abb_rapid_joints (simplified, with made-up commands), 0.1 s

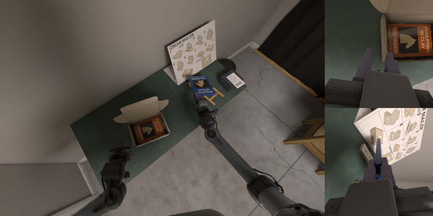R joints -3 25 -26 87 20 -11 -61, 578 -280 129, 95 -2 -30, 30 -5 95, 13. L joints -11 38 -57 131 63 -65 3, 325 180 165, 57 1 -82, 2 -100 0, 28. Torso joints 758. Base. Head -8 68. Camera 216 -8 885, 37 -5 -93, -14 -99 0
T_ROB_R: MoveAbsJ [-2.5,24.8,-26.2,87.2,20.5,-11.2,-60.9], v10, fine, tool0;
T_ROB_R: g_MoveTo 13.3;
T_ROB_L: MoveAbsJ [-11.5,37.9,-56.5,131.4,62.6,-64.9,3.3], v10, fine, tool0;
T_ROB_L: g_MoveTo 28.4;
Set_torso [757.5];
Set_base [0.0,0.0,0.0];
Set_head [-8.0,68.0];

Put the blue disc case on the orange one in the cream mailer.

T_ROB_R: MoveAbsJ [-4.3,33.3,-24.2,91.2,9.1,-8.9,-53.3], v400, fine, tool0;
T_ROB_R: g_MoveTo 0.8;
T_ROB_L: MoveAbsJ [-11.4,37.8,-56.5,131.3,62.7,-64.9,3.2], v10, fine, tool0;
Set_base [0.2,0.0,0.0];
